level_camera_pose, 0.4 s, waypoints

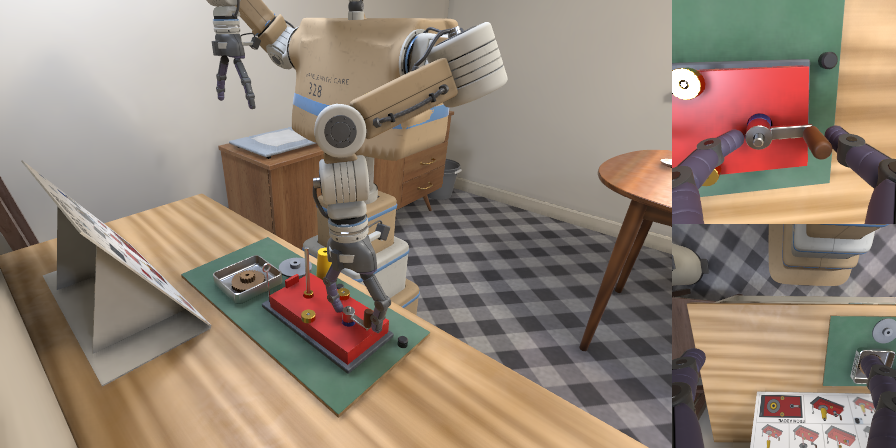R -251 184 1021, 0 100 0, 68 0 -73, 126, tips 0 -74 146, 0 74 147. L 33 442 517, 9 99 -6, 71 -11 -69, 68, tips 0 42 146, 0 -42 147. Base. Camera 522, 0 47 88, 100 0 0
R437546505500600500568500427126t500500500i500500500 L508611379509599494571489431068t500500500i500500500 B500500500

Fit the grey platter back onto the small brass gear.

L508610379509599494571489431072t500502500i500498500
